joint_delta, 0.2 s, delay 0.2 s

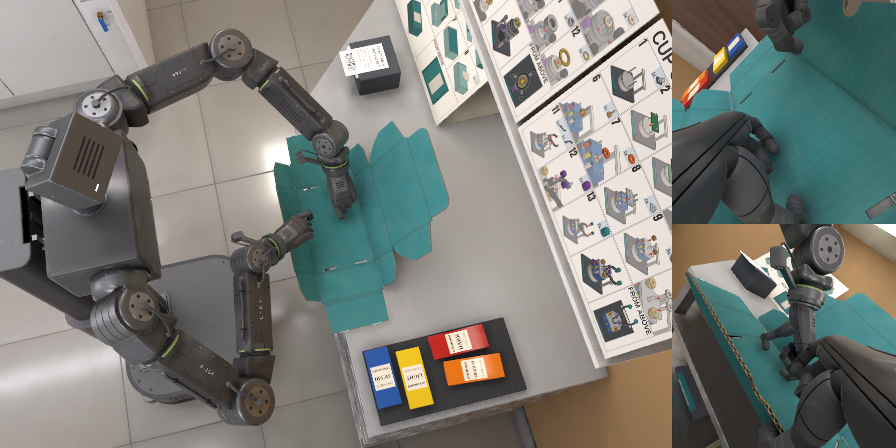R joints 39 40 -74 130 2 -62 58, 419 -12 44, 29 19 -94, 79 50 35, 35, tips 14 6 92, 13 70 92, 5 37 62, -8 33 56, -18 33 50. L joints 82 29 -108 80 114 -42 -52, 523 53 0, 1 6 -100, -4 100 6, 29, tips 13 -10 91, 13 -66 89, 5 -37 63, -8 -34 56, -18 -33 50. Torso joints 765. Base. Camera 395 -561 1534, 7 34 -94, 97 -23 -1

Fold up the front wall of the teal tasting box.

R572474523385602568452495t497505499i501499500m500500500r500500500l500500500 L489493496486499500492513t500504500i498484505m500500500r500500500l500500500 T499 B500500500
